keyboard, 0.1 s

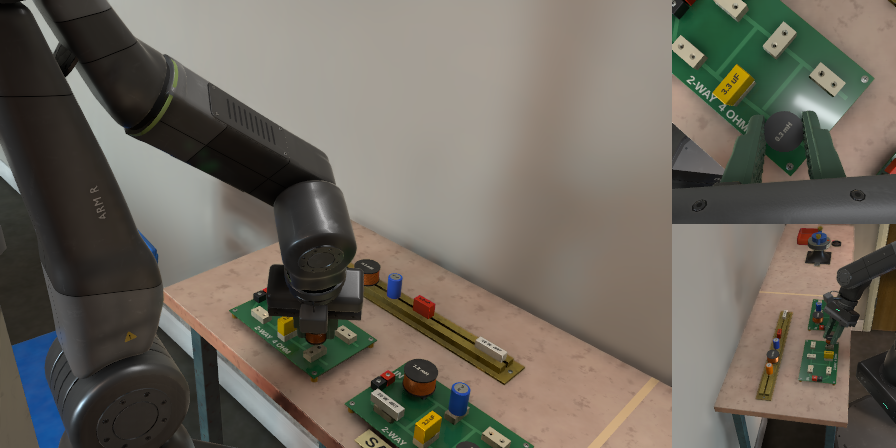R -8 505 646, 1 90 44, 100 0 -3, 27. Camera 563, 2 47 88, 100 -4 0

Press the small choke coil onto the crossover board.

> f4 x27
